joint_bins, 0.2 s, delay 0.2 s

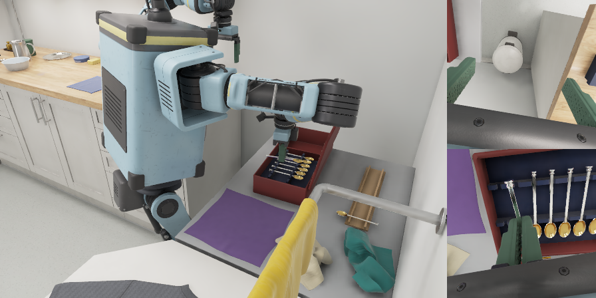R joints 102 59 -116 132 75 -72 128, 307 -251 138, 0 0 -100, 79 61 0, 4. L joints 132 41 -101 122 -63 87 -78, 331 153 387, 0 0 -100, -41 91 0, 110. Torso joints 511. Base. Camera -370 -987 750, 45 74 -50, 85 -53 -2

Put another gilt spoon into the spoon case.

119 126 127 123 120 133 136 8 128 128 128 128 128 128 128 255 128 128 128 128
